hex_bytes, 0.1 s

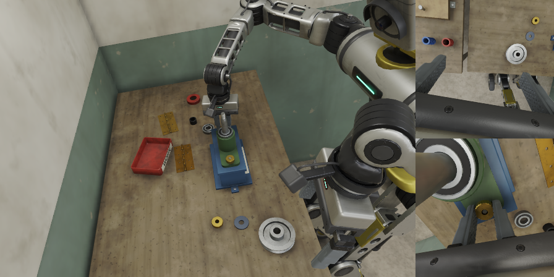R -49 755 784, 1 100 -3, -99 1 10, 24. L 103 480 258, -27 96 1, 4 0 100, 110. Base. Camera 1648, -10 71 70, 99 14 0

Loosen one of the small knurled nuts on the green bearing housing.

800800800800800800AE5800800800800800800000800800800
